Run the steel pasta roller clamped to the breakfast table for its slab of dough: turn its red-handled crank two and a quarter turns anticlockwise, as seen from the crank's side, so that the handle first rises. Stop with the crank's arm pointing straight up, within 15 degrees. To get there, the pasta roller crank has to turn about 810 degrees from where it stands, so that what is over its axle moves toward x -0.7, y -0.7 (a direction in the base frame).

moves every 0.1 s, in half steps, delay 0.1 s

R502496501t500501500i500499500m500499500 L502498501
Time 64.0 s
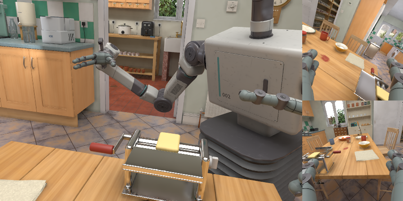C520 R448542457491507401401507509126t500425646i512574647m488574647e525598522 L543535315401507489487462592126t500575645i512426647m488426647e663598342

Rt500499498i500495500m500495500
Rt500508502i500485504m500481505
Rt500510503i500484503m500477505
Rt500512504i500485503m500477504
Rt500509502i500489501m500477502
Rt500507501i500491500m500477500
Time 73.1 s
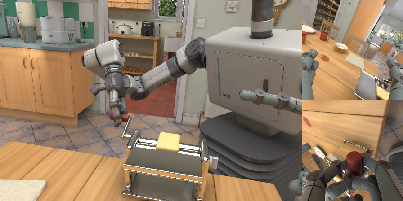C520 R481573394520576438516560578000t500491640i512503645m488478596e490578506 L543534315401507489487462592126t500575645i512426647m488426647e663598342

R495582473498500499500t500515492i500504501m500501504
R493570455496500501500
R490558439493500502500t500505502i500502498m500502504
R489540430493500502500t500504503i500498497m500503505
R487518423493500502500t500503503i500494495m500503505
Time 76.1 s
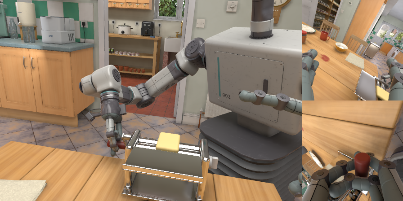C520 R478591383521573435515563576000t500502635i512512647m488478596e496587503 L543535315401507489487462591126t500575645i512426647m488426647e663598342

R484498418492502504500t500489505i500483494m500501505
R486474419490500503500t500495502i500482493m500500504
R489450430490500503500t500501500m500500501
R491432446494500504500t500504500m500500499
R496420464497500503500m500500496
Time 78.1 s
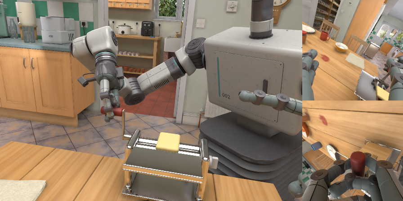C520 R477559376520572433515565575000t500497640i512506646m488479596e484576486 L543535315401507489487462591126t500575645i512426647m488426647e663598342

Rt500483503i500512501
Rt500474507i500518504
R501504503t500472507i500521504
Rt500474503i500522503
Rt500479499i500517500
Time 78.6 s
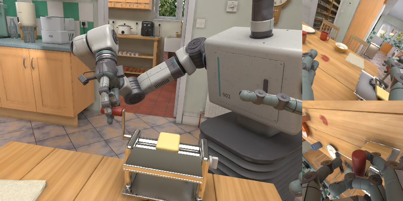C520 R477558376520572434515565575019t500467647i512528650m488478597e484575485 L543535315401507489487462591126t500575645i512426647m488426647e663598342

Rt500486498i500513498
Rt500494498i500512497
Ri500513497
Rt500501499i500510498
Rt500502499
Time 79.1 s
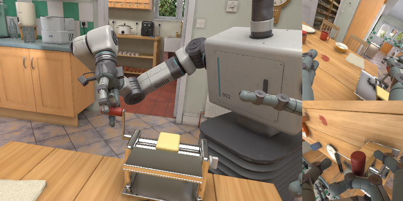C520 R477559376520572434515565575046t500451644i512550648m488478597e484575485 L543535315401507489487462591126t500575645i512426647m488426647e663598342

Rt500502499i500503499
Rt500502499
R501494504t500502499
R497482514t500501499
R494468528t500501499
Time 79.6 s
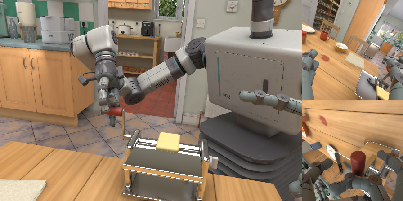C520 R477558377520572434515564575045t500454642i512554647m488478597e484575485 L543535315401507489487462591126t500575645i512426647m488426647e663598342

R488450545t500502499e492486512
R486442552
R489458536t500501499
R497486514
hold
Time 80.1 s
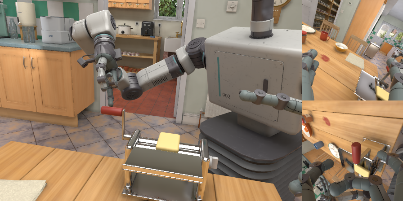C520 R474548386520572434515565575043t500456641i512554647m488478597e482571489 L543535315401507489487462592126t500575645i512426647m488426647e663598342

R502498501
R501492503t500496503m500513524
R498472518t500484505i500506500m500571550
R493452532t500480504i500512500m500576545
R492438533t500479502i500516500m500571522
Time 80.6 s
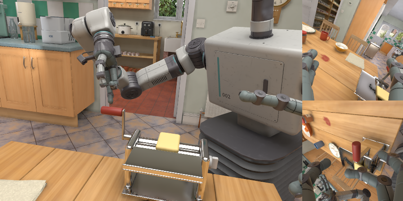C520 R473544389520572434515564575071t500446645i512557647m488511640e481570489 L543535315401507489487462591126t500575645i512426647m488426647e663598342

R493438527t500483500m500545501e479454512
R496444518i500508500e479456512
R499460510i500504500m500512498
R501478504
hold
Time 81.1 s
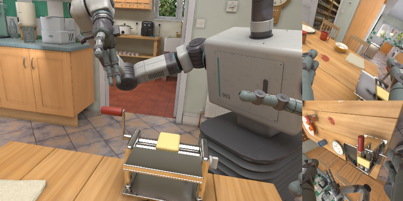C520 R472531394520572434515565575126t500425646i512574647m488572647e476560491 L543535315401507489487462591126t500575645i512426647m488426647e663598342

hold
hold
hold
hold
hold
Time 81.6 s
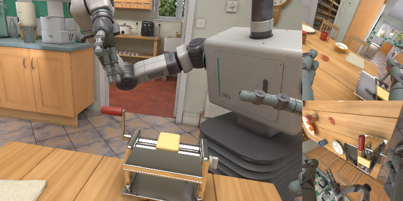C520 R472531394520572434515565575126t500425646i512574647m488573647e476560491 L543535315401507489487462591126t500575645i512426647m488426647e663598342

hold
hold
hold
hold
hold
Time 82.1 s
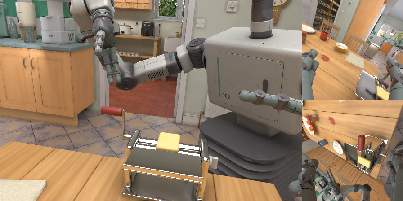C520 R472531394520572434515565575126t500425646i512574647m488573647e476560491 L543535315401507489487462591126t500575645i512426647m488426647e663598342

hold
hold
hold
hold
hold
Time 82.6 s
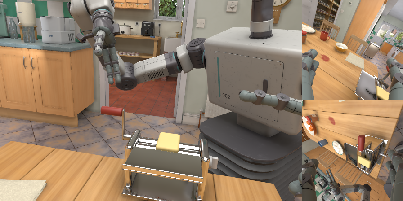C520 R472531394520572434515565575126t500425646i512574647m488573647e476560491 L543535315401507489487462591126t500575645i512426647m488426647e663598342

done
